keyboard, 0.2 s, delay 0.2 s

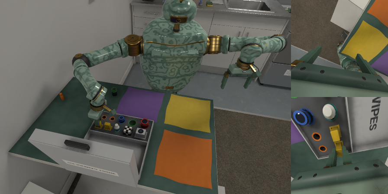R -229 732 587, -13 99 4, -23 1 -97, 17. L 462 590 713, 0 100 0, -100 0 -4, 110. Base. Camera 798, 1 69 73, 100 -1 0

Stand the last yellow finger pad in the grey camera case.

R> x17
